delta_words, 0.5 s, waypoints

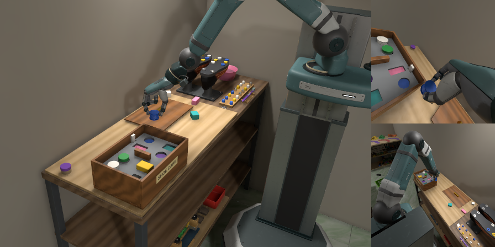R -88 604 1124, -3 99 -10, -100 -2 9, 18, tips 15 24 124, 15 69 125, 6 44 63. Base. Camera 774, 2 50 87, 100 -4 0

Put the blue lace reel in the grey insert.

R left 14 down 48 near 63 ccw 6 close 15t501515496i502486496m500500500 B500500500
